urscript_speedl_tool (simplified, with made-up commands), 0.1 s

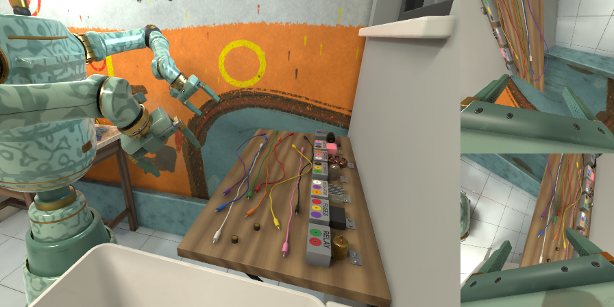R -132 269 587, 45 78 44, 81 -56 18, 110. L -91 253 1038, 72 69 11, -64 59 50, 110. Base. Camera 433, 0 40 92, 100 0 0

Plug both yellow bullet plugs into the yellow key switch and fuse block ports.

right: speedl(in_tool([0.000, 0.000, 0.000, 0.00, 0.00, 0.00]), a=5)
right: rq_move(0)
left: speedl(in_tool([0.000, 0.000, 0.000, 0.00, 0.00, 0.00]), a=5)
left: rq_move(0)
set_base([0.077, 0.018, -0.04])
